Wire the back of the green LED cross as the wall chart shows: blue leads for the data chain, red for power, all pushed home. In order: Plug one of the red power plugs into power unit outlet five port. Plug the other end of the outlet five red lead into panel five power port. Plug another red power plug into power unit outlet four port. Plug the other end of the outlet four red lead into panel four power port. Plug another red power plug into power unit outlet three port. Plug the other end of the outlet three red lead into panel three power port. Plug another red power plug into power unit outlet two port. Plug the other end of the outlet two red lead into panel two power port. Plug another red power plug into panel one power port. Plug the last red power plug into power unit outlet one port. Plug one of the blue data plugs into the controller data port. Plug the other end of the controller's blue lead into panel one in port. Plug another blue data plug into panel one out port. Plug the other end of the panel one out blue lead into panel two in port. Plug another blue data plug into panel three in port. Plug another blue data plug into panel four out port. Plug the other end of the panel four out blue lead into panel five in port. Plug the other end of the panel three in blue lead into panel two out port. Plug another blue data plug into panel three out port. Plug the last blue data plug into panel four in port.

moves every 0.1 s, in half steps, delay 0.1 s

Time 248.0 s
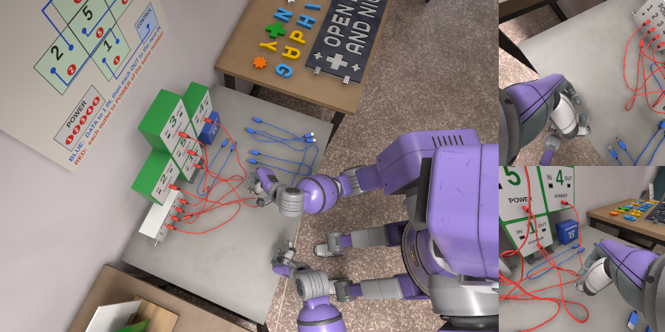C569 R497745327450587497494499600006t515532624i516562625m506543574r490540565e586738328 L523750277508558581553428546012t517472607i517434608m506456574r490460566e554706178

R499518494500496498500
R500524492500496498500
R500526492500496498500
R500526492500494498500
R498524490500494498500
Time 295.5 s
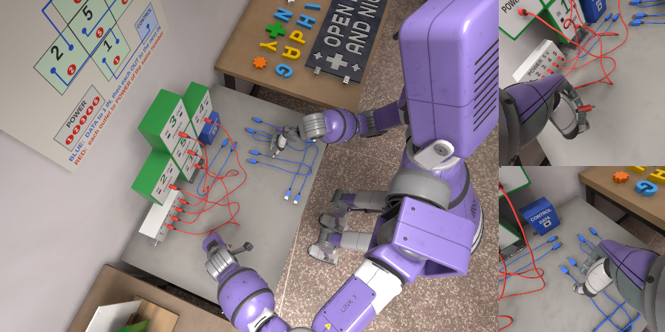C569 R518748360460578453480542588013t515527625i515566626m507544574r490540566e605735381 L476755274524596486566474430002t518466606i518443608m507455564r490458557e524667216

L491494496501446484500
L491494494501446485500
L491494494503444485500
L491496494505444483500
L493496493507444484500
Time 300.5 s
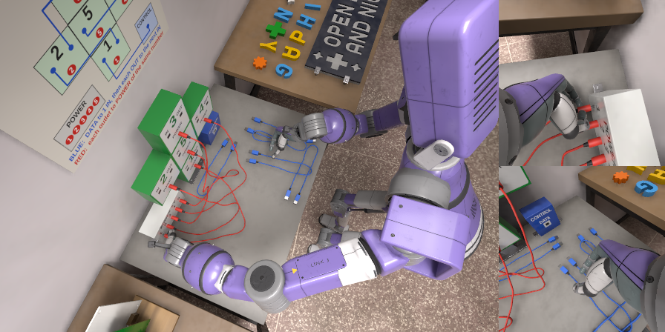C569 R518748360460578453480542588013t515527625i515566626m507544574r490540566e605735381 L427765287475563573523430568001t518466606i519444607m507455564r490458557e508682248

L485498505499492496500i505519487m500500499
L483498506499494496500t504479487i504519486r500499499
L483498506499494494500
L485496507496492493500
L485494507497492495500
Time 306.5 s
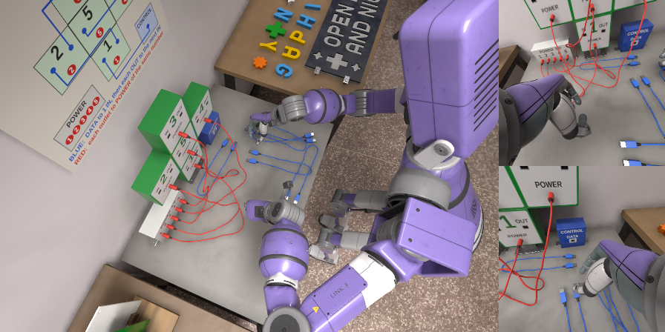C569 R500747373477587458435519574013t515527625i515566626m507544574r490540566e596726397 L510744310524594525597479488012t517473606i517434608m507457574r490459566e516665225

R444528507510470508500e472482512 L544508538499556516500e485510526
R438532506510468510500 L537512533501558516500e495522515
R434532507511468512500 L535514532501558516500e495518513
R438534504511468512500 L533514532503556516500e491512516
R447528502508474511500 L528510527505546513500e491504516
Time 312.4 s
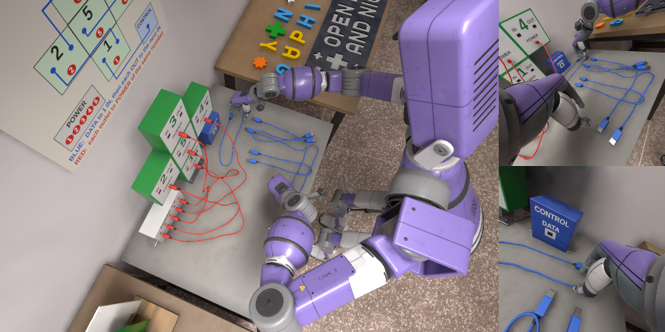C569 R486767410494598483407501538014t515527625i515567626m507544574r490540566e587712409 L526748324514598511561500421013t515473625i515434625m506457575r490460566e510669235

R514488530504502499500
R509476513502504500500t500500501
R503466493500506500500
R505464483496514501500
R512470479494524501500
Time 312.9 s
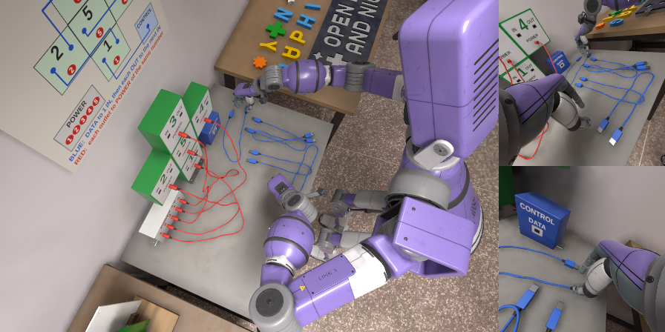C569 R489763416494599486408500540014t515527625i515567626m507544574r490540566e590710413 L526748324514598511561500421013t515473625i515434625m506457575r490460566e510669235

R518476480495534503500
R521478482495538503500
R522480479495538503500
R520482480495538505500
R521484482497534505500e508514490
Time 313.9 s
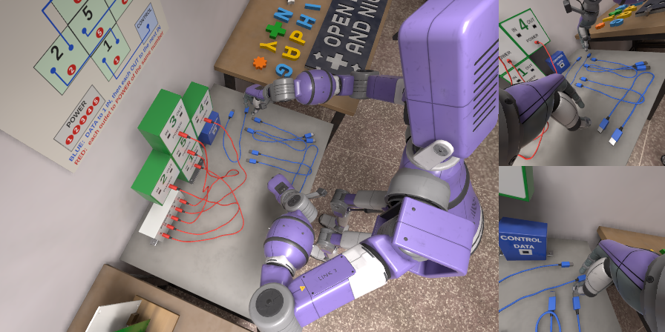C569 R497752407481597485439500579014t515527625i515567626m507544574r490540566e595717409 L526748324514598511561500421013t515473625i515434625m506457575r490460566e510669235

R480508500500486500500t500504500i500497500
R457514500500472500500t500506500i500495500
R445518501500464500500t500506500i500495500
R441518502500462500500t500506500i501494500
R441520502500460500500t500506500i501494500
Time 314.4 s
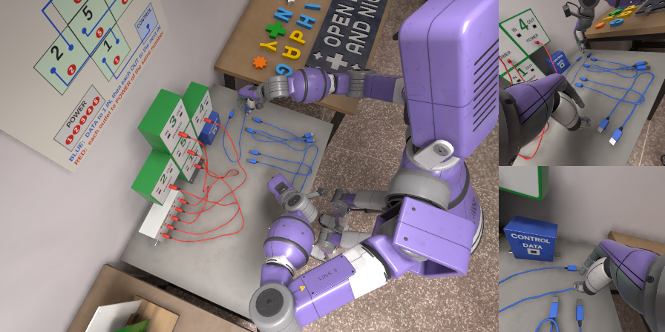C569 R490755407484597482427501568007t515532625i515563626m507544574r490540566e591715409 L526748324514598511561500421013t515473625i515434625m506457575r490460566e510669235

R443518501498462502500t500503499i500497499
R451522502498470502500t500508497i501492497m500500498r500500499
R464526501500480502500t500501500i500499500m499500500r500501500
R475530497500488502500r500501500
R483530497500492502500r500500501
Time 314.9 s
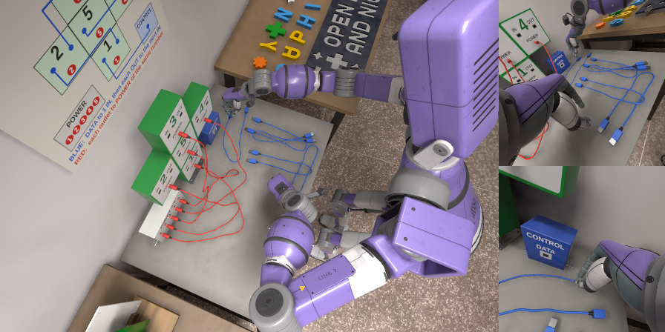C569 R477761407490597478410501544000t515540623i517554624m506544573r490540566e579710406 L526748324514598511561500421013t515473625i515434625m506457575r490460566e510669235

R489526498
R496522501
R504516511502500500500
R509510523
R512502530504500499500
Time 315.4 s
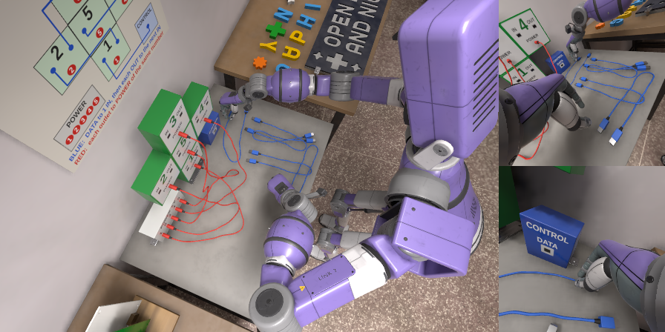C569 R475767408491597478409500541000t515538625i516557625m506544574r490540567e576710403 L526748324514598511561500421013t515473625i515434625m506457575r490460566e510669235

R515500534504500497500
R517500535504500497500
R515500534504500499500
R515500534506500499500
R515500532
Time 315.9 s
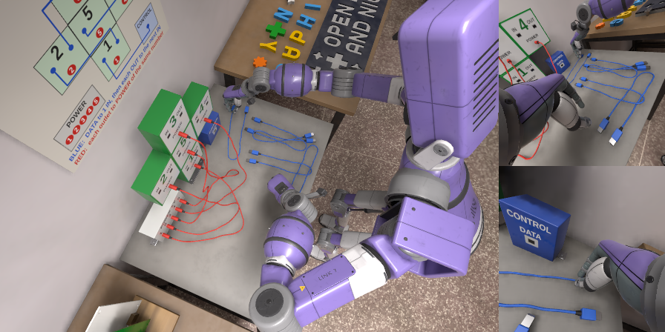C569 R478768416492598481409500541000t515537625i516557626m506544574r490540567e578709406 L526748324514598511561500421013t515473625i515434625m506457575r490460566e510669235

R514496528504500497500
R513488522e509488516
R506474507502504500500e509490516
R502464491500506500500
R507470486498512500500
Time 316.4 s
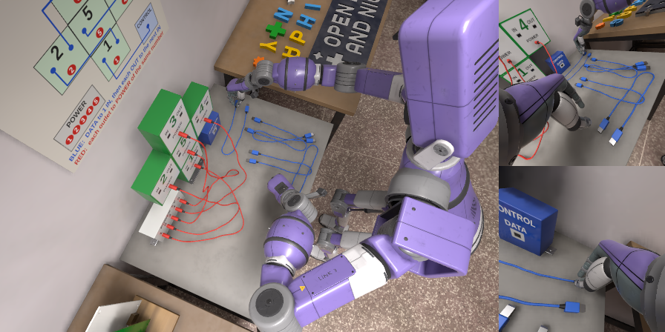C569 R481765422493598484409500542000t515537625i516557626m506544574r490540567e581707410 L526748324514598511561500421013t515473625i515434625m506457575r490460566e510669235

R512476487498518500500
R516484489498520500500
R518486486496520503500
R522488485496524503500
R525488485496528503500
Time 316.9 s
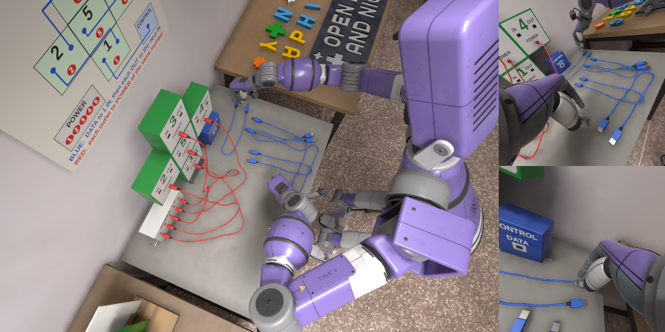C569 R485759419489598484416500555000t515537625i516557626m506544574r490540567e586709411 L526748324514598511561500421013t515473625i515434625m506457575r490460566e510669235

R525488485496530503500
R525488485496530503500
R525488485495530503500
R527488484496530503500
R525488485497530505500
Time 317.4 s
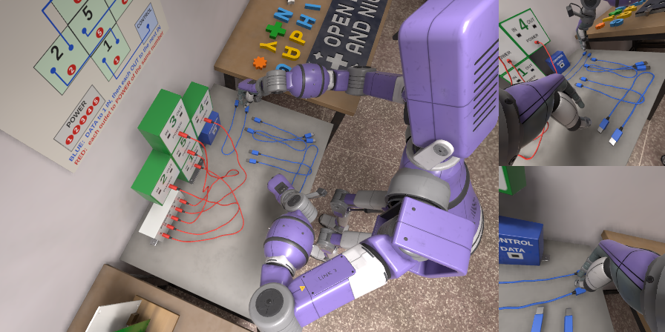C569 R491755415482597484434500575000t515537625i516557626m506544574r490540567e592714410 L526748324514598511561500421013t515473625i515434625m506457575r490460566e510669235

R525490483497532505500e511514492
R525490483496530503500
R525488483498530502500
R525488483499530504500
R527490484499530504500
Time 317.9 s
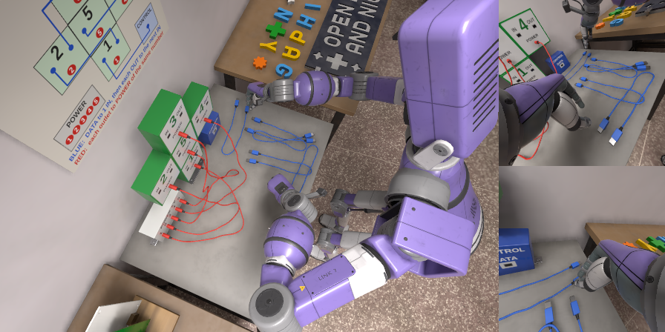C569 R498752411474596487457500590000t515537625i516557626m506544574r490540567e595718408 L526748324514598511561500421013t515473625i515434625m506457575r490460566e510669235

R524490485499526504500
R520492486498524502500
R518492486498522502500
R518494488498522502500
R511494494500514502500
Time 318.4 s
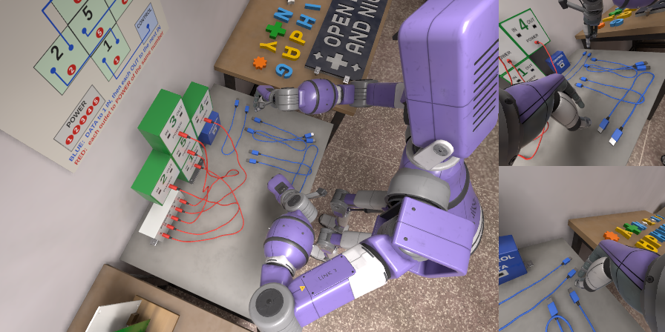C569 R503750407468594493480500598000t515537625i516557626m506544574r490540567e596722403 L526748324514598511561500421013t515473625i515434625m506457575r490460566e510669235

R504498497
hold
hold
R509514482500512500500t500497500i500502500
R516526466500526500500t499496500i499504500
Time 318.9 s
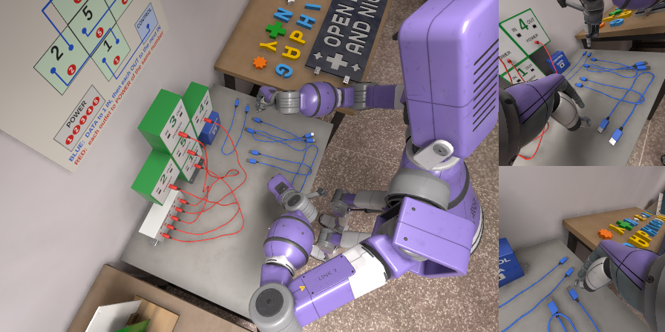C569 R505749407466594495486500599000t515537625i516557626m506544574r490540567e596723402 L526748324514598511561500421013t515473625i515434625m506457575r490460566e510669235

R521534453500534500500i499503500e487522456
R521536451500536500500t500498500
R520538455500534500500i500501500
R514540460500532498500
R505540473502524498500
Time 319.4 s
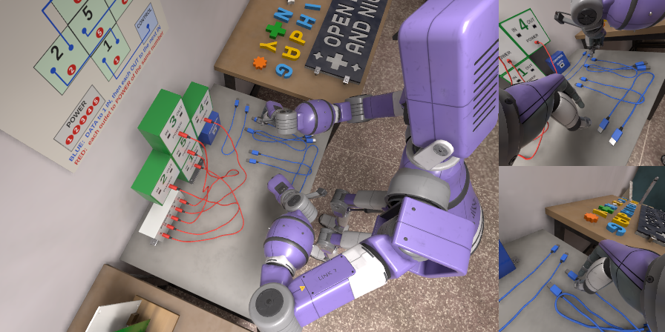C569 R510757396466594504514501599003t515534625i516559625m506544574r490540567e593728390 L526748324514598511561500421013t515473625i515434625m506457575r490460566e510669235

R497542484502516500500
R493536495500508500500
R494528499
R496522501
R498516498500500500500
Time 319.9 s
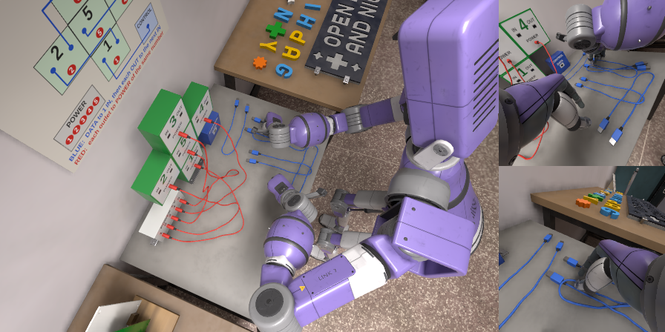C569 R509767393468594509528500596003t515534625i516560625m506544574r490540567e590730383 L526748324514598511561500421013t515473625i515434625m506457575r490460566e510669235

R498508500
R498502500
Rt500499500
hold
Rt500503500i500498500
Rt500505500i500496500
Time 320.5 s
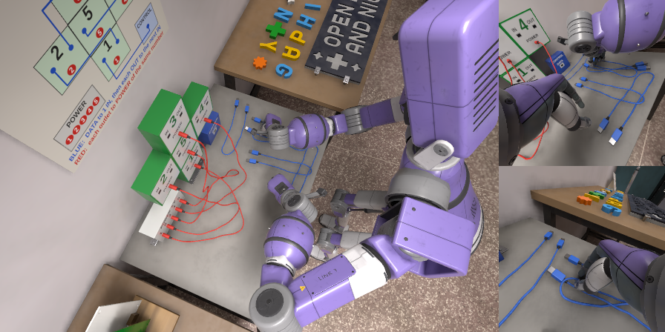C569 R509769392468594509528500596003t515534624i516560625m506544574r490540567e590731382 L526748324514598511561500421013t515473625i515434625m506457575r490460566e510669235

Ri500496500
Rt500505500i500495500
Rt500505500i501495500
Rt500505500i501495500
Rt500507500i501494499
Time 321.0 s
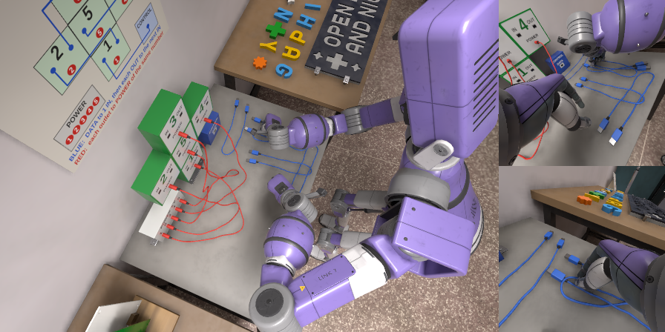C569 R509769392468594509527500596000t515539625i516555626m506544574r490540567e590731382 L526748324514598511561500421013t515473625i515434625m506457575r490460566e510669235

Rt500507499i501493498
Ri501495499
Rt501511496i502489496m501500499r500500498
Rt501515495i502484494m501500497r500500497
Rt501514496i502488496
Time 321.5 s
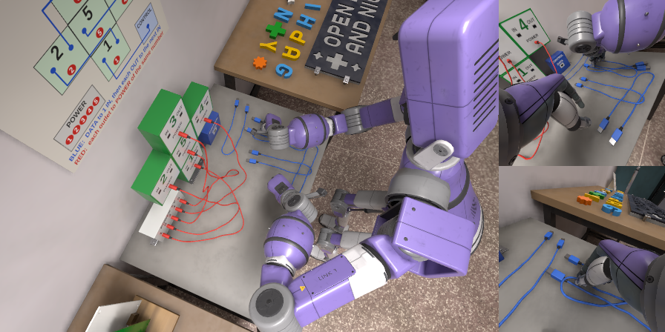C569 R509769392468594509528500596000t515540626i517553626m506544574r490540566e590731382 L526748324514598511561500421013t515473625i515434625m506457575r490460566e510669235

Rt501516495i502489496m500500497r500500497
Rt501517495i502489496m500500497r500500497
Rt501518494i502488495m500500497
R498494500m500500497r500500497
R496486501t501519494i502487495m500500497
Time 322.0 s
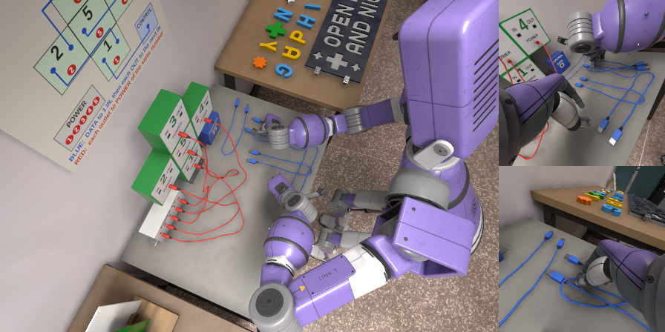C569 R509769392468594509528500596000t515539626i517550625m507544569r490540561e590731382 L526748324514598511561500421013t515473625i515434625m506457575r490460566e510669235

R491480504t500517495i501488496m500500497r500501497
R485482507t500512496i501491496m500500497
R476486511t500510497i501492497
R468492513t501512497i502491497m500501500r500501500e471484506
R462498516m500500501
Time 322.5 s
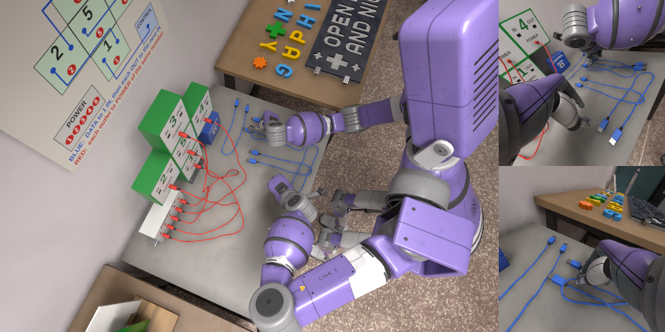C569 R506765394468594509528500596000t515540626i517549625m507544565r490541558e587729382 L526748324514598511561500421013t515473625i515434625m506457575r490460566e510669235

R460500516r500500501
R462498516t502515496i501491497
R466498515t502516495i501489496r500500499
R476500511t502503498i499501500m500500501r500500501
R483500507t502502498m500499504r500499503
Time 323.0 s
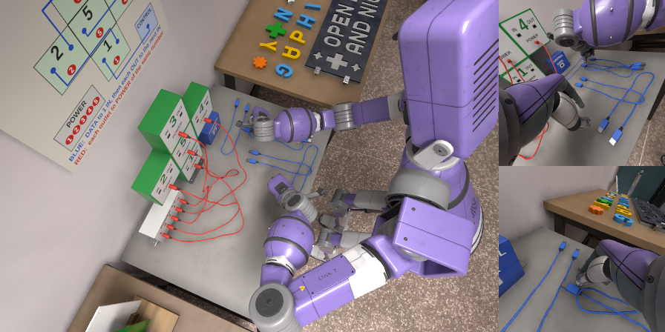C569 R496765398468594509528500596000t514541626i518550625m507544566r490542558e579724382 L526748324514598511561500421013t515473625i515434625m506457575r490460566e510669235

R493500504m500499506r500499505
Rt501504499m500500506r500499505
Rr500500504
Rm500500502r500500503
Rm500500502
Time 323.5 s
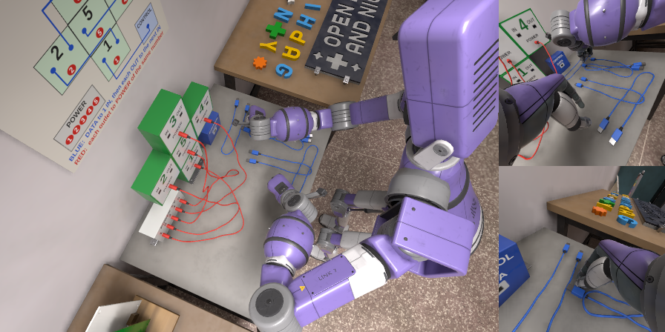C569 R494764399468594509528500596000t514538626i517549625m507544572r490540564e577723382 L526748324514598511561500421013t515473625i515434625m506457575r490460566e510669235

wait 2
Ri500502501
Rt501504499
hold
Rt501506498i500496499m500500499r500500499
Rt501506498m500500498r500500498
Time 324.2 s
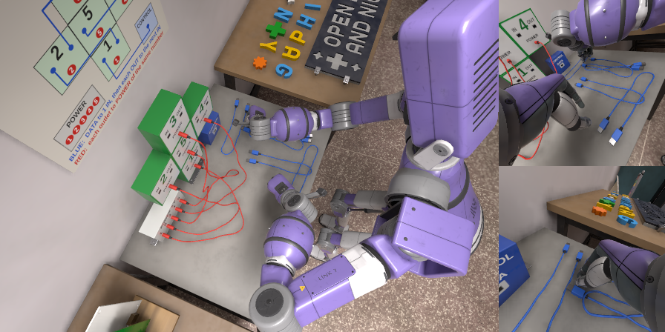C569 R494764399468594509528500596000t514541625i517552626m507544573r490541565e577723382 L526748324514598511561500421013t515473625i515434625m506457575r490460566e510669235

Rt501506498m500500497
Rr500500498
Rm500500498
Rr500500499
hold
hold
Rt501505498
Ri501496499
Rr500500499
Rm500500499
hold
Rm500500499
Rm500500499r500501499
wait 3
Ri501497499
Rt501505498
Ri501498499
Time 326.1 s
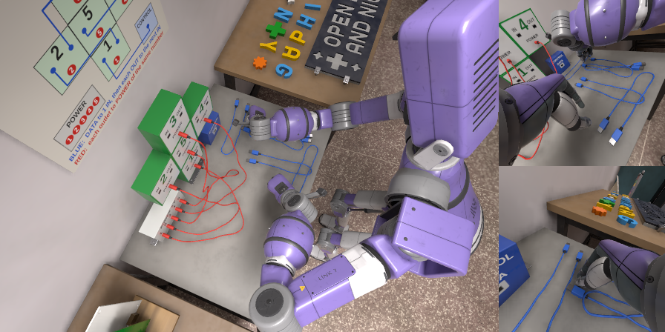C569 R494764399468594509528500596000t513540625i517551626m507544569r490542561e577723382 L526748324514598511561500421013t515473625i515434625m506457575r490460566e510669235

Rt501502499i500502500m500500501r500499501
Rt501502499m500500502r500499502
Rm500500503r500499503
R500500500500498500500
R502496498500488498500t501501499i499505501m500500502r500500502
R503494495499474496500t501496499i499510501m500500502r500500502
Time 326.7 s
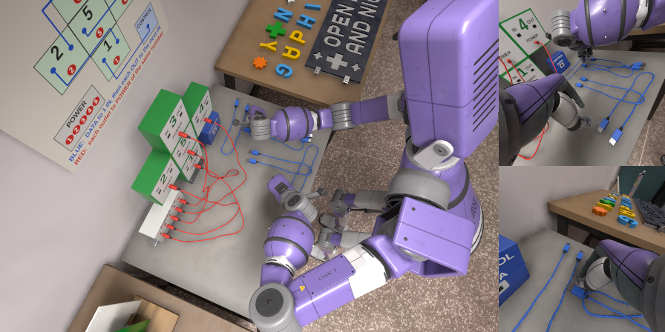C569 R494764399468594509526500597000t514538624i518550625m507544572r490540564e577723382 L526748324514598511561500421013t515473625i515434625m506457575r490460566e510669235

R503490495499466496500t501493499i499514501m500500502
R503490493499462496500i498513501
R503490493499460496500i499507499e526498538
R503490493499460494500t500499501i499502499
R501490496499462494500
